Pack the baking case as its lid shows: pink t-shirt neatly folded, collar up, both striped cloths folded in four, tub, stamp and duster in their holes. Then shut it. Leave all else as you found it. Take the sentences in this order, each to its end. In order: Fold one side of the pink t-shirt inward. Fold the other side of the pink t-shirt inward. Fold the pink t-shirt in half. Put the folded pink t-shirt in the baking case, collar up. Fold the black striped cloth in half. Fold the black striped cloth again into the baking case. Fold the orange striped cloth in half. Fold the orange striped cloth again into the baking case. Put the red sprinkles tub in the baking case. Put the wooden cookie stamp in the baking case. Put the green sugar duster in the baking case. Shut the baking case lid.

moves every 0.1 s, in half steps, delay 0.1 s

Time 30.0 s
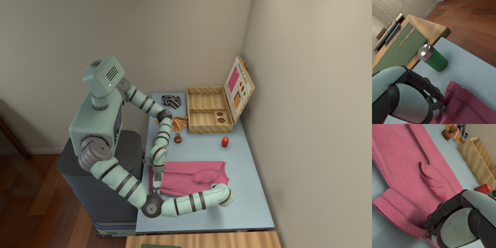C544 R541747379511599494487507599000t508539601i519541603m503548605e470706348 L469753389501600494496506600000t514462602i519452605m503455603e472713488

R498460549488506499500 L498488516487500500500
R498462552488506499500 L498488516487500500500
R499468554490506500500i498488494 L498490516488500499500
R499474554490506500500m500490495 L498494516488500499500
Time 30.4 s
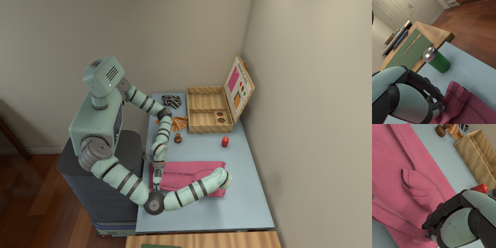C544 R541739390512598485492516598000t509539602i519541603m504548605e473703350 L468751392501599485496515599000t514462602i519452605m503455603e471716495

R500486553488506499500 L498496516489500501500
R500496553490506497500 L497498513490500500500
R500502553491506498500t508520490i500487493 L497498513488500499500
R498508552490506500500 L497498513488500499500
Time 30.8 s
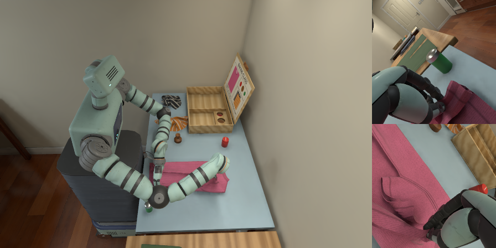C544 R541737401512597477497524597000t507538601i516542603m503548605e477701355 L469751395501597477496523597000t514462602i519452605m503455603e469719500

R499510550490508500500 L499500514490500500500
R498512549490508500500 L499500512490502500500
R498512546490506500500 L499500512490502500500
R500512540490504500500 L499500512490500500500
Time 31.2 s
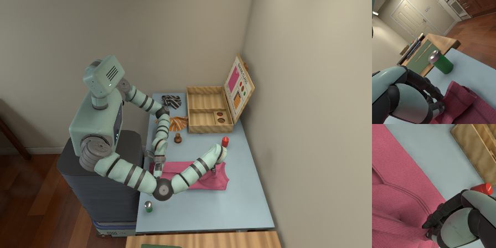C544 R541739412510594468502531595000t508539602i518541603m504548605e480701363 L468751397501595469497531595000t514462602i519452605m503455603e467722505

R499514537491506498500 L498500509490500500500
R499514534491506498500 L497502508493500500500
R498516532493504500500 L497504508493500500500
R499516527493506500500 L497504508493500500500
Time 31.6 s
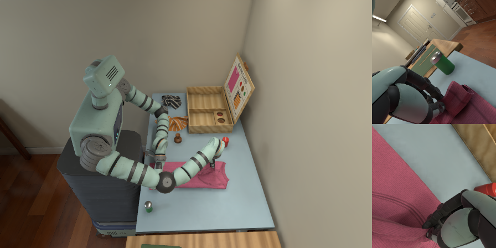C544 R541743420508592461506538592000t508539602i518541603m504548605e482700371 L469751399502593463497537593000t514462602i519452605m503455603e465724510

R501516526493506500500 L498504506494500501500
R499516522494504501500 L500504507494500501500
R498514519496502499500 L498504506496500499500
R498510516496502499500 L498502503496500499500
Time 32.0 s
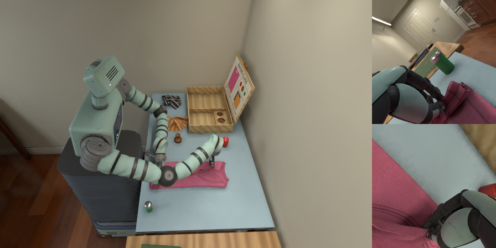C544 R542747425506590456509543590000t508539602i518541603m504548605e482701378 L469753400501591458497542591000t514462602i519452605m503455603e463726512

R498504509
hold
L497498500
hold
hold
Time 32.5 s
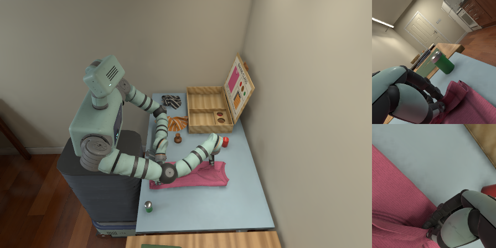C544 R542749427506589454510545589000t508539602i518541603m504548605e483701381 L468753401502590456497544590000t514462602i519452605m503455603e462726513

hold
hold
R498498499
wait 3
Rt507517492i498489495m500491496 Lt501483492i497517493m501505498
Rt506507498i499496499m500494498 Lt500493498i498509497m501501500
Rt505494502i499506501m500500499 L497496500t499505501i498501499m500497501
R496496502t505491503i500508502m500501500 Lt498508502i498498500m500495502
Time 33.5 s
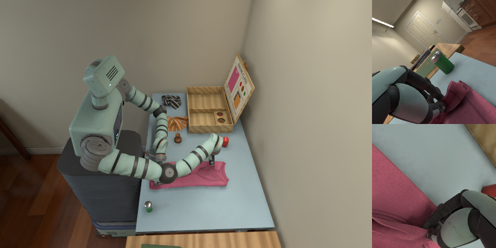C544 R542750427506589454510545589000t508538602i518541604m503548606e483701381 L468753401502590456497544590000t514463603i520452606m504455604e462726513

Rt506490503i499509502m500502500 Lt498509502
R497496500t505493502m501500500 Lt499507502i499498500m500497501
Rt501495500i499504500m500503500 L499496502t499505501i500497500m500497500
R497496500t499500500i500500499m500500499 L498496503t500501500i500499500m500500499
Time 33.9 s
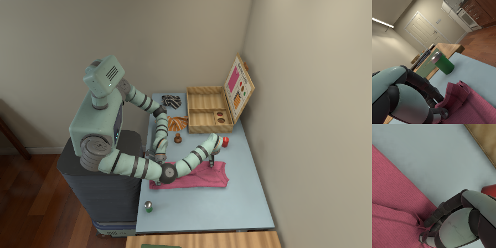C544 R542749428506589454510545589008t514529605i517550606m504549605e483701381 L468753401502590456497544590009t513471605i518450605m504450606e462726513

R496496502t499497500i500503500m500504500 L498496503t500503500i500497500m500497500
R498496503t499500500i500501500m500501500 L498496503t500500499i500499500m500499500
R498496509t500497499i500503500m500503500 L498496509t500502500i500498500m500497500
R497498518t500500499i501500500m500500501 L498498516t501500500i500499500m500499500
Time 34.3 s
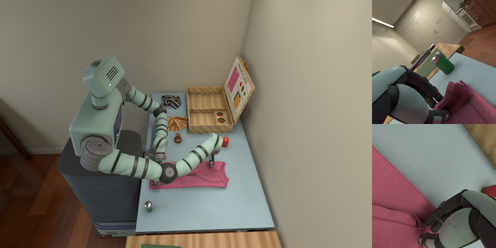C544 R542749428506589454510545589012t513527605i517552605m504552605e483700382 L468753402502590456497544590013t512473604i518448605m503448605e462726514

R496498525t500498500i500502500m500502500 L497496523t500502500i500498500m500498500
R498498529i500501500 L497496530t500501500i500499500m500499500
R497498530t500498501i500502500m500502500 L499496534t500502500i500498500m500498500
R498496526503502500500t500499500i500501500m500501500 L498496532503498500500t500501500i500499500m500499500
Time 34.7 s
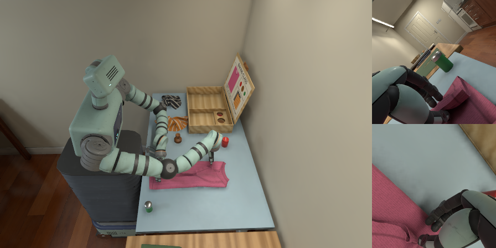C544 R542750434506589454510545589015t513525605i518553605m504553605e483700386 L468753407502590456497544590016t513475605i518446605m503446605e461725519

R497488520506502499500t500498500i500502500m500502500 L497488528507498500500t500502500i500498500m500498500
R495476516511502499500t500500499i500499500m500500499 L497478528512496501500t500501500i500499500m500499500
R492466514513502500500t500498500i500502500m500502500 L495470526514494501500t500502500i500498500m500498500
R491460508513502500500t500499500i500501500m500501500 L493464525514494501500t500501500i500499500m500499500
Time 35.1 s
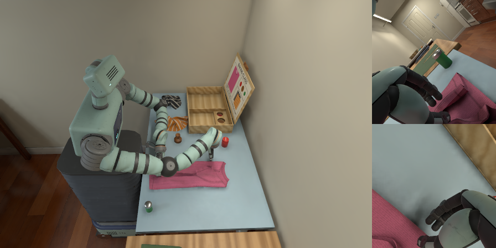C544 R541747439506591460512540591018t513524604i518554605m504554605e483699389 L468750414502593462494538592019t513476605i518445605m503445605e461723524

R490460503514506501500t500497500i500503500m500503500 L492464527514492501500t500502500i500498500m500498500
R488462496513512503500t500499500i500501500m500501500 L492468527516488502500t500501500i500499500m500499500
R482464484513514503500t500497500i500502500m500503500 L493470522516484502500t500503500i500498500m500498500
R478466473515516504500t500499500i500501500m500501500 L493472522516482502500t500501500i500500501m500499500
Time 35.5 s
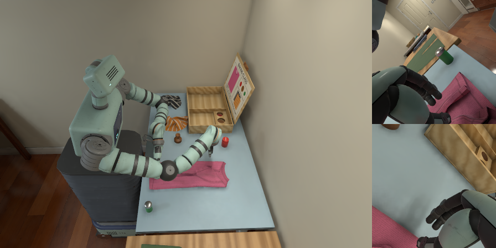C544 R539739439502595469517531594022t513522604i518557605m503557605e483699383 L467743421504596473486527595022t512478605i518443605m503443605e464719527

R472466461515516504500t500497500i500503500m500503500 L491472521515482504500t500503500i500498500m500498500
R468466453512516504500t500499500i500501500m500501500 L490472520516482505500t501500500i500500499m501500500
R466468449512516504500t500498500i500502500m500502500 L490474520516482502500t500503500i500498499m500498500
R464470445512516504500 L491476518516484502500i500498500
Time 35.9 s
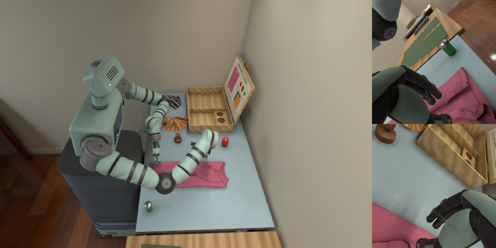C544 R533732431497598479528521594026t512520604i518559605m503559605e481701369 L465737426504599485472515595025t513480604i518442605m504442605e467716526

R473478457508510503500 L492482514510490503500t500502500
Ri500501500 L495490506504496501500
R497494498
R499496502
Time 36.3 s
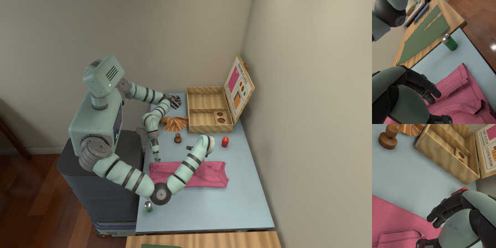C544 R529729424495599484533517593028t512519604i518560605m503560605e477702358 L464735428504600492466509594029t512481604i518440605m503440605e471712524

hold
hold
L497498498
L495498496
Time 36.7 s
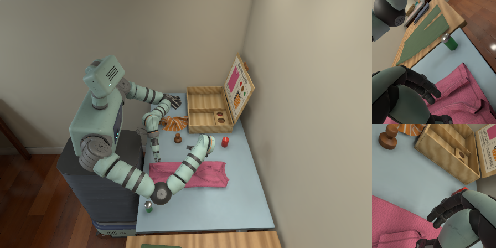C544 R529728424494598483533517593028t512519604i518560605m503560605e478702358 L464735428504600492466509594029t513481604i518440605m503440605e471712524

hold
hold
hold
R497490500e500488500 L497490500e498490503
R497472500e499458494 L497476500e498464506
